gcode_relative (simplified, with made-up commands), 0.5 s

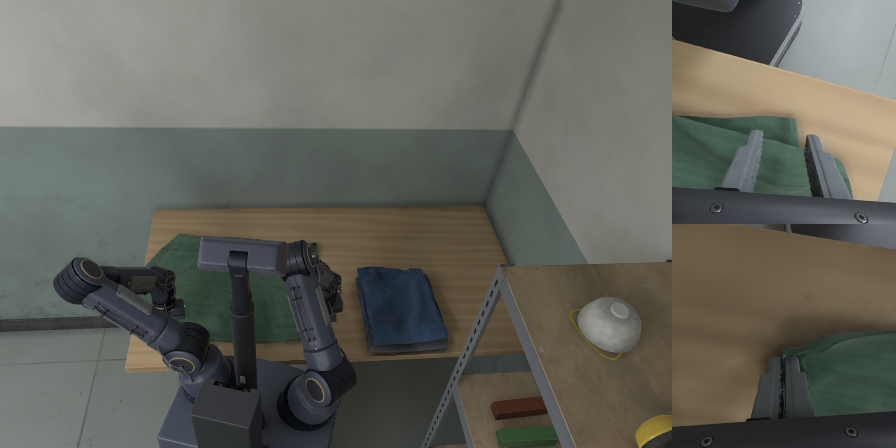R 393 -122 47, 0 0 -100, -51 86 0, 2. L 207 340 76, -19 -9 -98, -46 89 1, 36. Base. Camera -716 -264 1603, 71 9 -70, 20 -98 8

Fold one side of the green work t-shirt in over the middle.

T1 G91 G1 X0.0 Y0.0 Z0.0 A-0.1 B0.0 C-0.2 S0.0
T2 G91 G1 X-1.2 Y-2.3 Z-7.3 A0.5 B-0.9 C0.0 S31.8
